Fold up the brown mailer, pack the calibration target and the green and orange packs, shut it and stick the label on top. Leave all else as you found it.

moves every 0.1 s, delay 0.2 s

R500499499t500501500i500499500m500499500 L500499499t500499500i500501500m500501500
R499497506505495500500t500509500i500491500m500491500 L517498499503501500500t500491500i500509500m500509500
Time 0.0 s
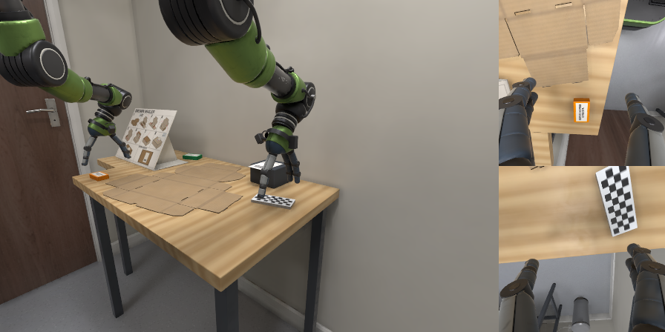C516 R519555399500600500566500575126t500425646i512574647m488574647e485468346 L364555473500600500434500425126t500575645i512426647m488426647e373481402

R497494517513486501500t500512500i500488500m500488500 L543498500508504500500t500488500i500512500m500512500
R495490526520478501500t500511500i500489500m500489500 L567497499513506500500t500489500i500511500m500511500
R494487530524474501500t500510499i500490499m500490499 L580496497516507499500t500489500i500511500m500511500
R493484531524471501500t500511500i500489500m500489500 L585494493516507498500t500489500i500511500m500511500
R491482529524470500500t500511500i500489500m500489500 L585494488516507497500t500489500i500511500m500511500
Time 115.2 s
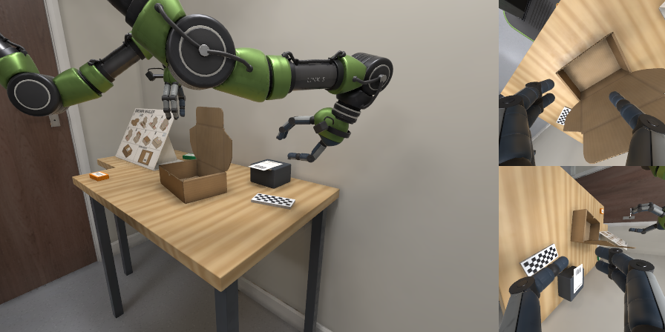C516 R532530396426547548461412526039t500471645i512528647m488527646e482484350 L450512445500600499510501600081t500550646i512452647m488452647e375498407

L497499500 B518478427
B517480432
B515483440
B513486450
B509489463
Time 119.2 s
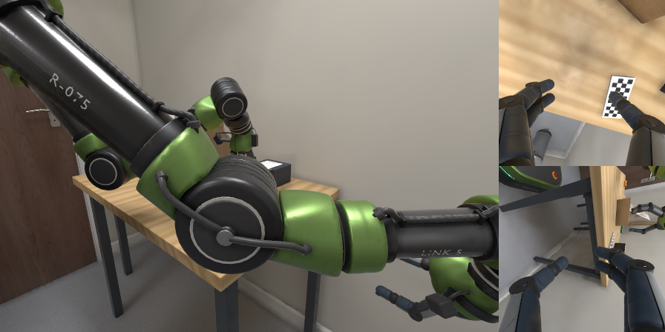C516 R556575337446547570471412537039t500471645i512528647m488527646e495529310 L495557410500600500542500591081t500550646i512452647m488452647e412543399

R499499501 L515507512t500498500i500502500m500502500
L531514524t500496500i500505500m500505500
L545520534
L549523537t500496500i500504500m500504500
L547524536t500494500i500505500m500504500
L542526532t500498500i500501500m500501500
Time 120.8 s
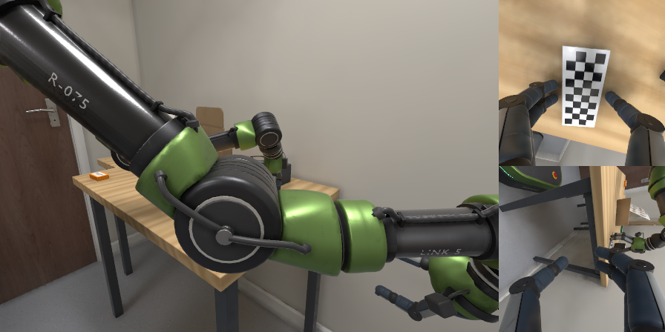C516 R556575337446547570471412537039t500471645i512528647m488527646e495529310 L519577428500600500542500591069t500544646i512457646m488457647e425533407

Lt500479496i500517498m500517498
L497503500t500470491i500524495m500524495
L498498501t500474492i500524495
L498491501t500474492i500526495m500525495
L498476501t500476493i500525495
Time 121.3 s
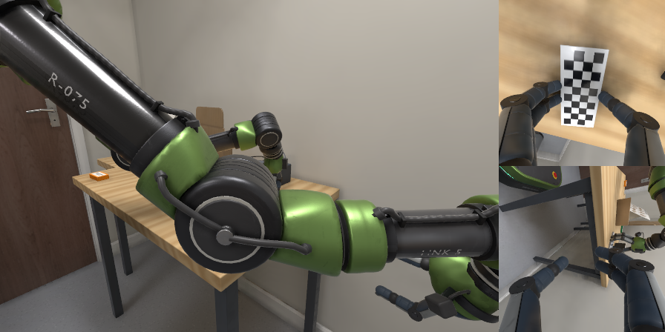C516 R556575337446547570471412537039t500471645i512528647m488527646e495529310 L519577428500600499542500591052t500533644i512463646m488464646e425533407

L498463500i500524495m500524495
L499467499t500477493i500523495m500523495
L498479499i500522495m500522495
L499491500t500477494
hold
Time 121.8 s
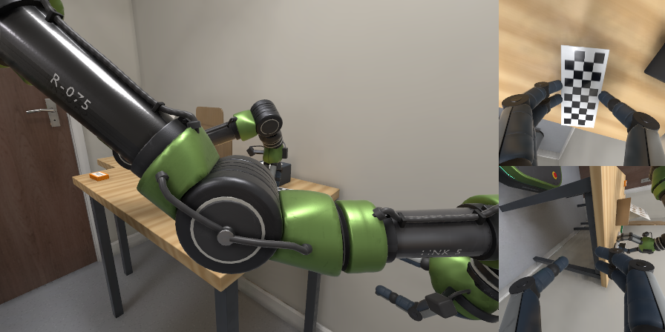C516 R556575337446547570471412537039t500471645i512528647m488527646e495529310 L518568428500600500542500591052t500533644i512464646m488464646e427532406

Lt500478494
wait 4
L498498501
hold
hold
hold
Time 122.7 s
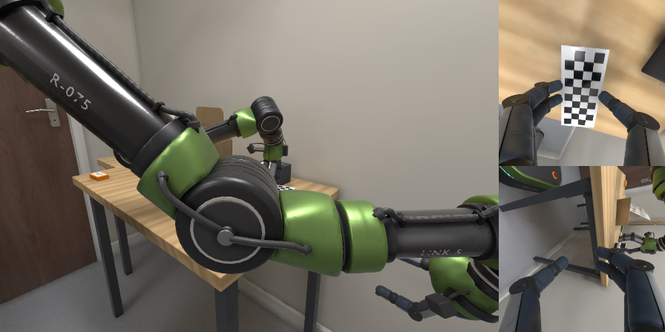C516 R556575338446547570471412537039t500471645i512528647m488527646e495529310 L518567428500600500542500591052t500533644i512464646m488464646e427532407

L499499500
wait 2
L483491493500502500500
L466484486
L450479479500503500500
L442478475500504500500
L438479474500505500500
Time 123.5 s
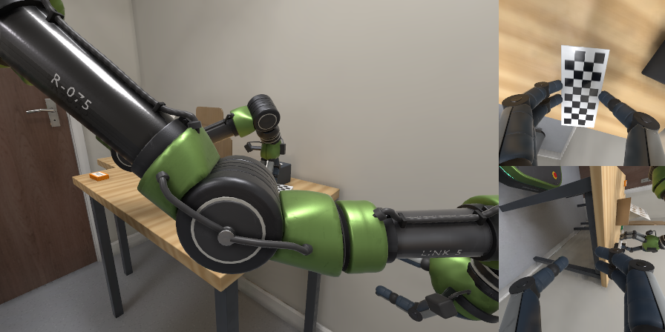C516 R556575338446547570472412537039t500471645i512528647m488527646e495529310 L513564425500600500543500590052t500533644i512464646m488464646e421536405

L437480475
L439482481499504501500
L441483488499504501500
L444485500499505501500
L447487511500505501500
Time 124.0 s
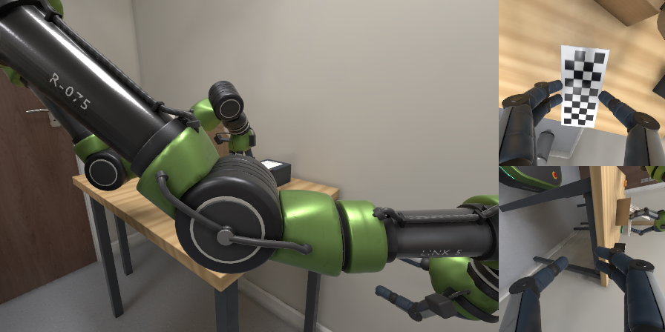C516 R556575337446547570471412537039t500471645i512528647m488527646e495529310 L492557416501600500547499588052t500533644i512464646m488464646e409545402

L452490524500504501500
L455493535500504501500
L459495546500504501500
L461496554500504501500
L463497559500504500500
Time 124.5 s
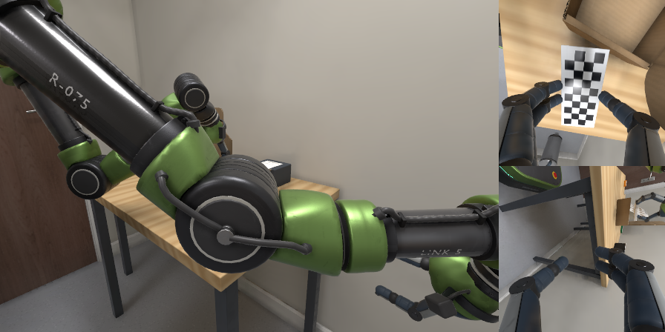C516 R556575338446547570471412537039t500471645i512528647m488527646e495529310 L473552421501600500552500585052t500533644i512464646m488464646e396551404

L463498561500504500500
L463498561501504500500
L464499560501504500500
L467503555501504500500
L472510546
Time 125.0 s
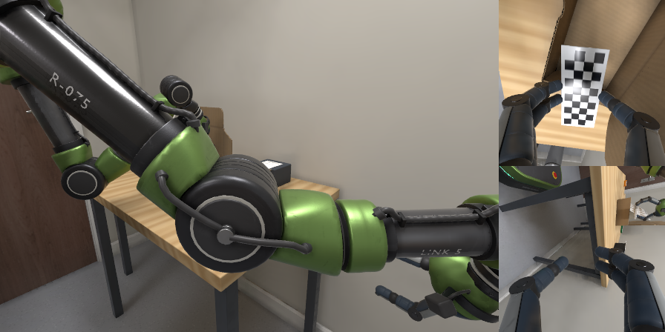C516 R556575338446547570471412537039t500471645i512528647m488527646e495529310 L456552445500600499558500582052t500533644i512464646m488464646e385554411

L480521532501502500500
L488531519
L493540509500501500500
L497543503
L498543501
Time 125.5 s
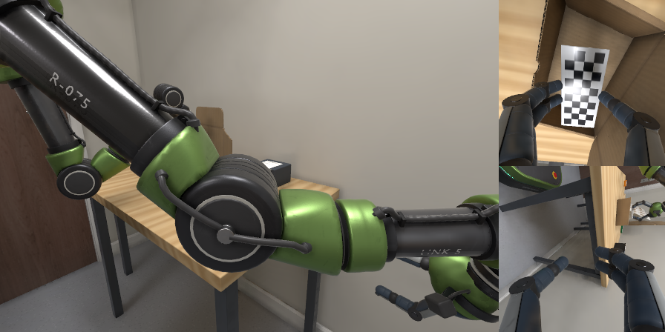C516 R556575338446547570471412537039t500471645i512528647m488527646e495529310 L448557459500600500560500580052t500533644i512464646m488464646e379555412

L498540500
L498532500
L499523500t500484496i500516497m500516497
L499513500t500494499i500506499m500506499
Lt500501500i500499500m500499500
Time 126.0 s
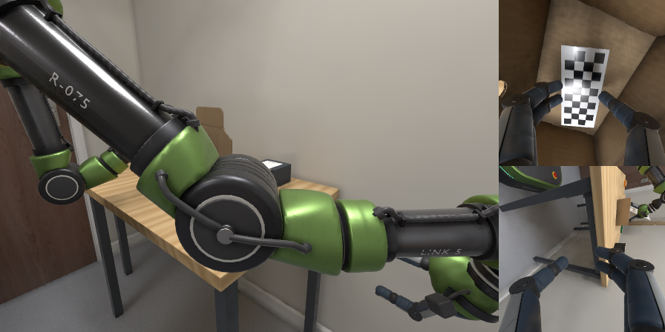C516 R556575338446547570471412537039t500471645i512528647m488527646e495529310 L447574460500600499561501579052t500533644i512464646m488464646e369557407

Lt500502500i500498500m500498500
Lt500503500i500497500m500497500
Lt500503500i500496500m500496500
Lt500508500i500494500m500494500
Lt500507501i500496500m500496500
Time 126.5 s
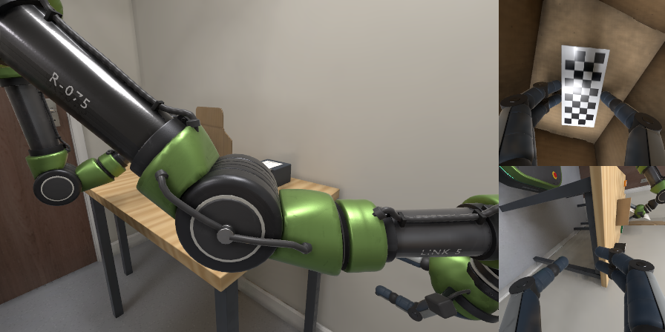C516 R556575338446547570471412537039t500471645i512528647m488527646e495528310 L447576460500600500561500579058t500537645i512462646m488462646e369557407

Lt500505501
hold
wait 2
L499481500
L499461501
L499445501
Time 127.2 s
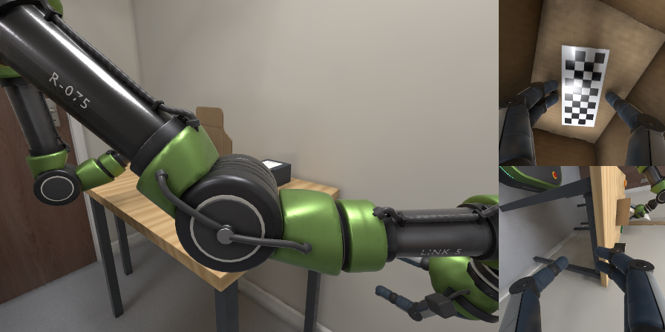C516 R556575338446547570471412537039t500471645i512528647m488527646e495528310 L447576460500600500561500579069t500544646i512458646m488458646e369557407

L497440502501499500500
L489442510502493500500
L479445519503485501500
L467451532504476501500
L459455542506469500500
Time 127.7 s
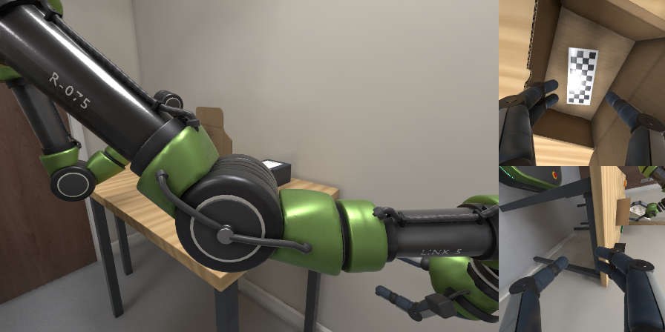C516 R556575338446547570471412537039t500471645i512528647m488527646e495528310 L446556462500600501558499581069t500544646i512458646m488458646e379555413

L456458549508466498500
L458458554510467496500t500504500i500496500m500496500
L468457557512473491500t500512500i500487500m500487500
L479455561515479486500t500520500i500480500m500480500
L490453563518486481500
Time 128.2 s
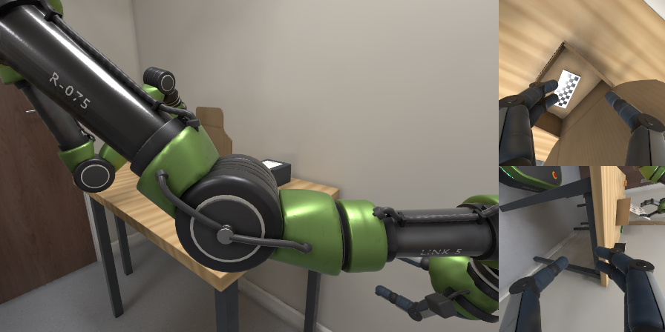C516 R556575338446547570471412537039t500471645i512528647m488527646e495529310 L431538479501599510521490597072t500546646i512456646m488456646e386552423

L497452565520491478500
L501451566522493477500
L504454566521494477500
L506467564517491479500
L509484562511488482500
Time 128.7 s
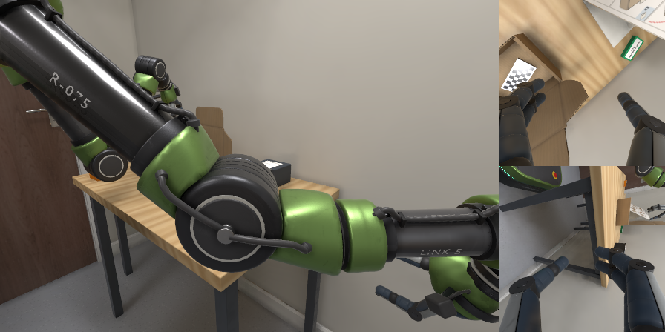C516 R556575338446547570471412537039t500471645i512528647m488527646e495529310 L428520504522591536498464593109t500564646i512438647m488438646e387548434

L513509559502483488500
L516531557493479493500
L519549554486476496500
L520559553481474498500
L521563552479474499500
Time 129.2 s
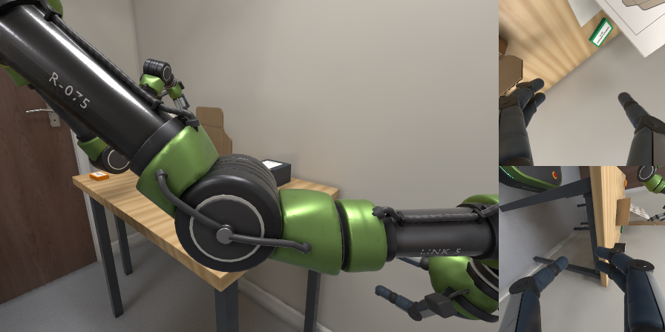C516 R556575338446547570471412537039t500471645i512528647m488527646e495529310 L433519529529583547472460587110t500564646i512437646m488437646e390544442

L519564551479473499500
L513561548481472499500
L506557544484470497500
L494549538490468496500
L483542532496466495500
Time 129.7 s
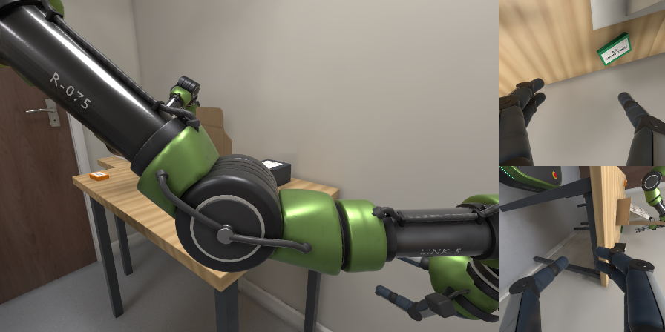C516 R556575338446547570471412537039t500471645i512528647m488527646e495529310 L439543549517593531441484579110t500564646i512437646m488437646e398532456

L474535527500465494500
L470529523503466494500
L476520516503475496500
L485511508502485498500
hold
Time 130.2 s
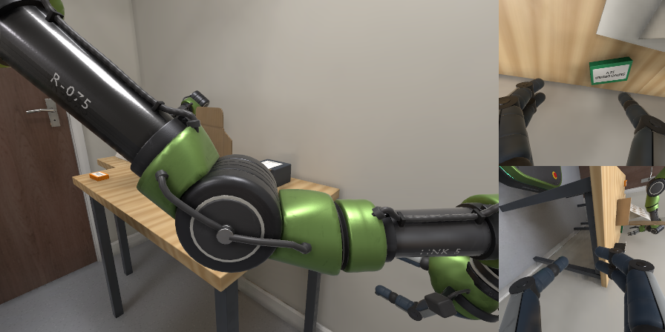C516 R556575338446547570471412537039t500471645i512528647m488527646e495529310 L432558561510594533411494545110t500564646i512437646m488437646e398526463

hold
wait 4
L500500499
hold
hold
L492507508501494499500
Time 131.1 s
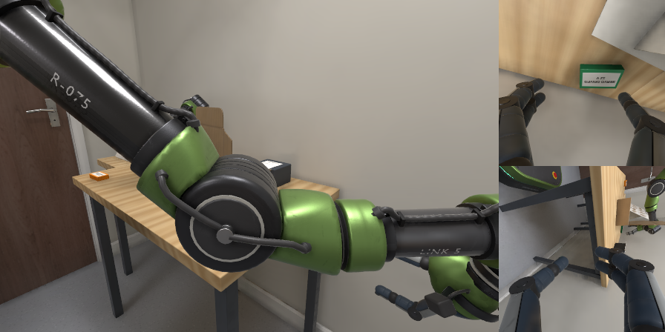C516 R556575338446547570471412537039t500471645i512528647m488527646e495529310 L430560563508593535407494537110t500564646i512437646m488437646e398526463

L484515517501489498500
L478521524502484497500
L478524525502484497500
L482527519502488497500
L487529512
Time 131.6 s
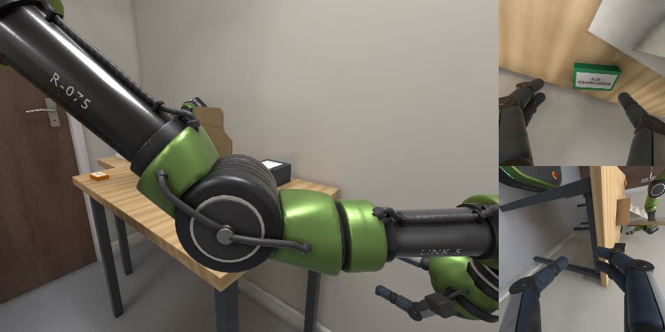C516 R556575338446547570471412537039t500471645i512528647m488527646e495529310 L426564566506593537404495529110t500564646i512437646m488437646e398524466

L493527505
L496523501
L498515500
hold
hold
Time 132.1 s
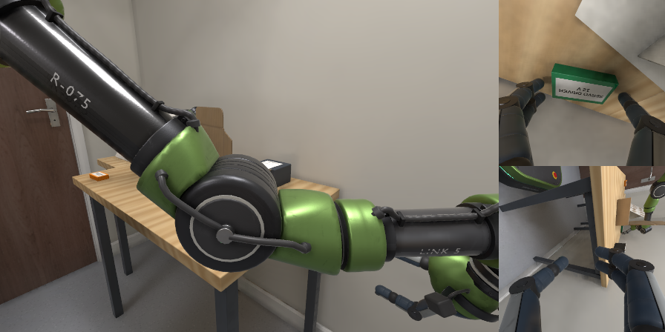C516 R556575338446547570471412537039t500471645i512528647m488527646e495529310 L421575572505592539402497518110t500564646i512437646m488437646e397520470

Lt500496500i500505500m500505500
Lt500488500i500513500m500512500
Li500514501m500512500
Lt500489500i500515501m500511500
Lt500499500i500508501m500505500
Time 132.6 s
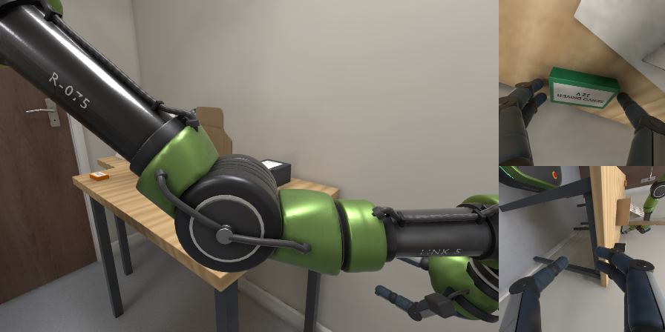C516 R556575338446547570471412537039t500471645i512528647m488527646e495529310 L422576572506592539402498519098t500557646i512440645m488444646e397520470

Lt500502500i500508501m500501500
Li500507501
hold
hold
hold
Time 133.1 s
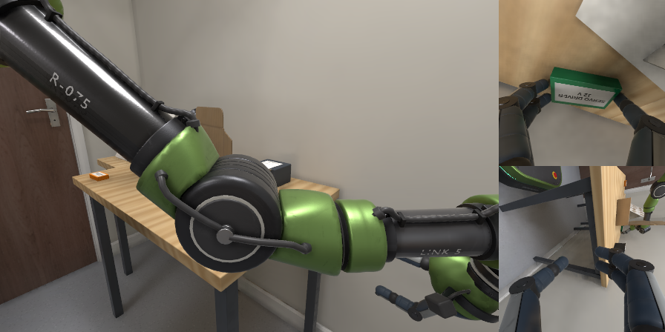C516 R556575338446547570471412537039t500471645i512528647m488527646e495529310 L422576572506592539402498518093t500556646i512445646m488448646e397520470

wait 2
Lt500495500m500505500
Lt500482500i500516501m500514500
Lt500471498i500525500m500523499
Lt500470498i500527500m500526499
L497501499t500470496i500525499m500531497
L497496499t500472497i500523499m500530498
L498490499t500474497i500522499m500529498
L500480497t500476498i500520499m500528498
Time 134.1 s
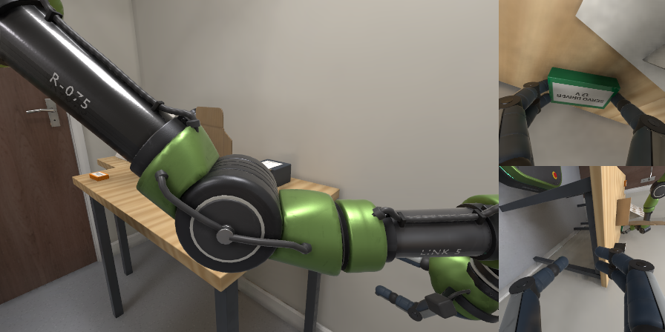C516 R556575338446547570471412537039t500471645i512528647m488527646e495529310 L422576572505592539402498518084t500550645i512450646m488448646e396520470

L503472495500500501500t500476498i500519499m500526498
L503476495t500477498i500517499m500525498
hold
Lt500478499i500517500m500524499
L500497499i500516500m500523499
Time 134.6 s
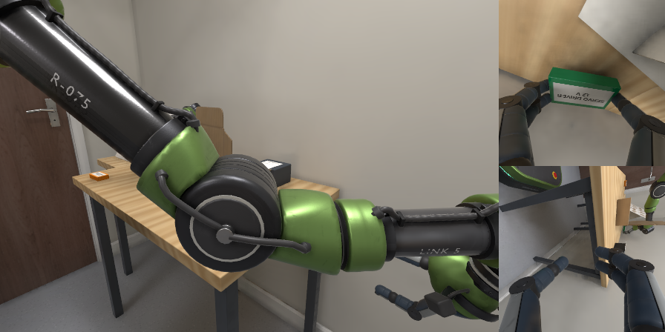C516 R556575338446547570471412537039t500471645i512528647m488527646e495529310 L422568571504592539402497518085t500551645i512451646m488449646e397520469

Lt500479499i500515500
L499498499
L500498498
L506493491
L514488482
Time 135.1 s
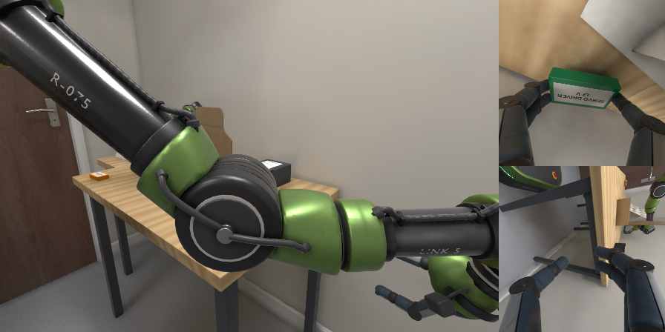C516 R556575338446547570471412537039t500471645i512528647m488527646e495529310 L422568571504592539402497518085t500552645i512451646m488449646e397520469

L520484474498501500500
L523482469496504499500
L524481464492508498500
L525481459488511498500
L525481456485514497500
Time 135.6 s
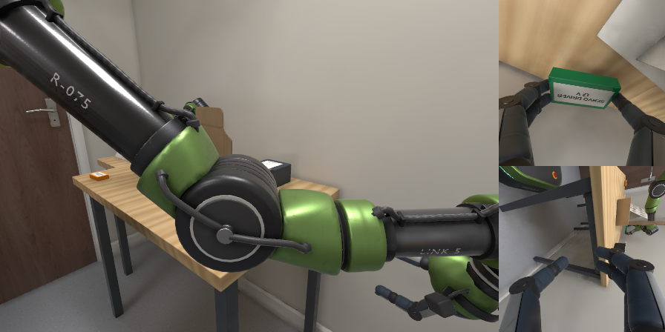C516 R556575338446547570471412537039t500471645i512528647m488527646e495529310 L430563561506593535402498522085t500552645i512451646m488449646e399524464

L525482454483515497500
L525482454482516497500
L523482456483515497500
L517487468487511498500
L509492481
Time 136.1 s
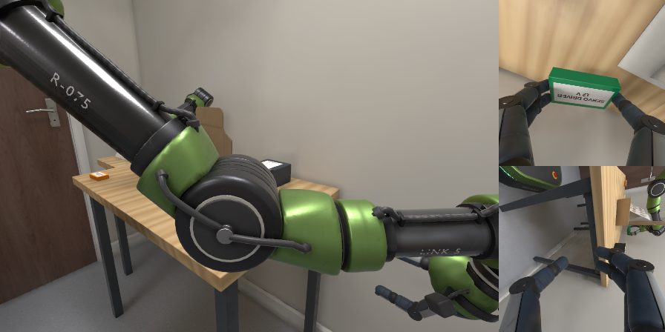C516 R556575338446547570471412537039t500471645i512528647m488527646e495529310 L441556544515598513409509539085t500552645i512451646m488449646e402525461

hold
hold
L499499499499501500500
L499499500
hold
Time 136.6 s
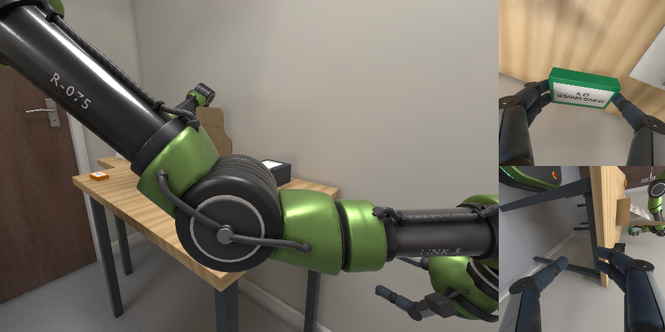C516 R556575338446547570471412537039t500471645i512528647m488527646e495529310 L443554539516598506411512544085t500552645i512451646m488449646e403525461

L499499500
R499496500 L499496500
R499491500e502490500 L499491500e501491500
R499483500e502482500 L499483500e501483500
R499476499e502474500 L499476499e501476500
R499469499e501472500 L499469499e501472501
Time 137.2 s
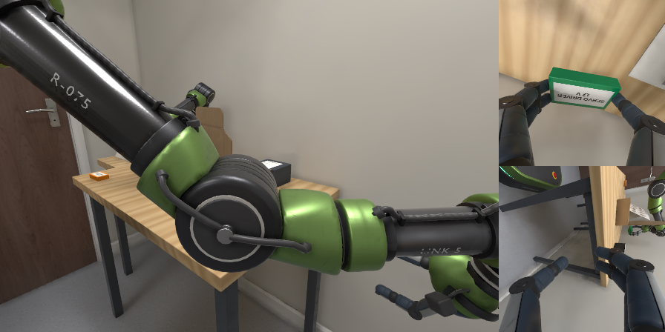C516 R556574338446547570471412537039t500471645i512528647m488527646e495528310 L444553539516599505411512544085t500552645i512451646m488449646e403524461

R499466499e501471500 L499467499e501470501
R499467500e501471501 L499467500e501470501
R498469500e501471501 L499469500e501470501
R498470500e502470501 L499470500e501471501
R498472500e502470501 L499472500e501471500
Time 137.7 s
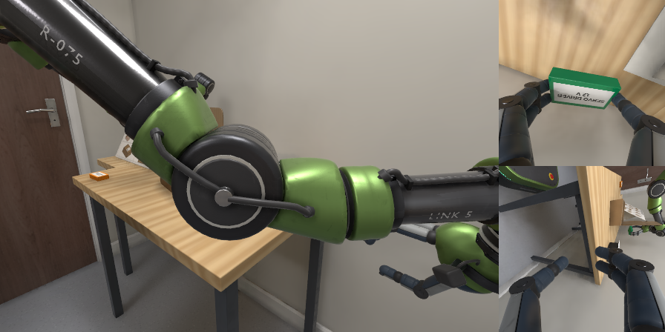C516 R556562337446547570471412537039t500471645i512528647m488527646e495516310 L444541539516599505411512544085t500552645i512451646m488449646e403512462

R499471500e502470501 L499472500e501471500
R499473500e502470501 L499473500e500472500
R499472500e502470501 L499472499e501472500
R499471500e502470501 L499471499e501471500
R499471500e502470500 L498471499e501471500
